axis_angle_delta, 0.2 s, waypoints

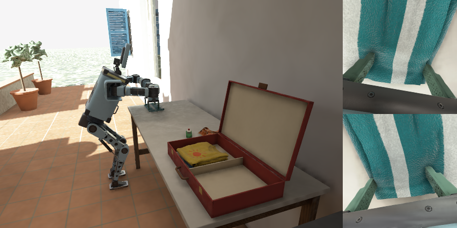R 454 -63 822, -2 -1 -100, 100 -2 -2, 94. L 460 116 822, -3 -1 -100, -100 3 3, 93. Base. Camera -73 -2227 1480, 30 90 -31, 94 -33 -3

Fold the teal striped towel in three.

right position: -0.5 0.0 -0.3; rotation: 0.36 0.93 -0.04 0.4; gripper: 9.8
left position: -0.5 0.1 -0.3; rotation: 0.53 0.84 0.13 0.4; gripper: 9.7
base: 0.0 0.0 0.0
